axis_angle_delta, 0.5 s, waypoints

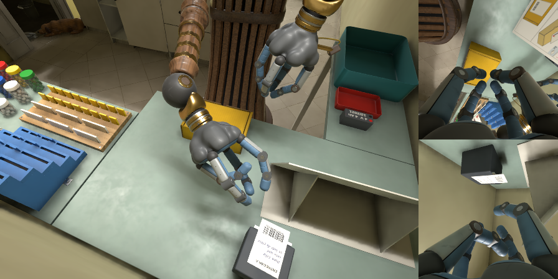R 880 12 1002, 66 63 -41, -35 74 57, 0, tips 0 34 122, 30 0 179, 0 42 179, -30 0 179. L 576 65 1047, 9 -24 -97, 55 82 -15, 19, tips 0 19 179, 19 0 178, 0 -20 179, -19 0 178. Base. Camera 1066 -52 1463, -57 -6 -82, -12 99 1

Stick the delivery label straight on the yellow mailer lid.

right position: 0.1 0.0 -2.8; thumb: 0.0 0.0 0.0; index: 0.0 0.0 0.0; middle: 0.0 0.0 0.0; ring: 0.0 0.0 0.0
left position: 0.0 0.0 -2.8; gripper: 1.9; thumb: 0.0 0.0 0.0; index: 0.0 0.0 0.0; middle: 0.0 0.0 0.0; ring: 0.0 0.0 0.0
base: 0.0 0.0 0.0
